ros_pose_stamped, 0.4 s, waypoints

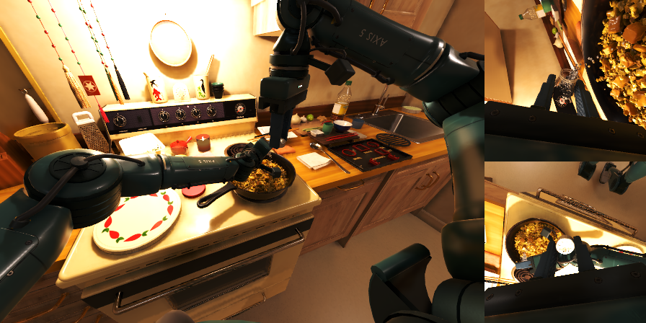R 382 -212 280, 1 0 -100, -56 83 0, 28. L 581 -294 136, 67 -71 -21, 23 47 -85, 32. Base. Head -20 34. Camera 113 -30 434, 78 -28 -56, -34 -94 0
right_pose: {position: {x: 0.3817, y: -0.2118, z: 0.2797}, orientation: {x: -0.292, y: 0.956, z: 0.000, w: 0.004}}
right_gripper: {position: 0.0279}
left_pose: {position: {x: 0.5814, y: -0.2941, z: 0.1361}, orientation: {x: -0.095, y: 0.773, z: -0.504, w: 0.373}}
left_gripper: {position: 0.0317}
base: {forward: 0.0000, left: 0.0000, turn_left: 0.000}
head: {pan: -0.350, tilt: 0.593}

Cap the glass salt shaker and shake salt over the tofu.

right_pose: {position: {x: 0.3817, y: -0.2118, z: 0.2799}, orientation: {x: -0.292, y: 0.956, z: 0.000, w: 0.004}}
right_gripper: {position: 0.0189}
left_pose: {position: {x: 0.5488, y: -0.2734, z: 0.1379}, orientation: {x: -0.070, y: 0.774, z: -0.495, w: 0.389}}
left_gripper: {position: 0.0203}
base: {forward: -0.0002, left: -0.0001, turn_left: 0.001}
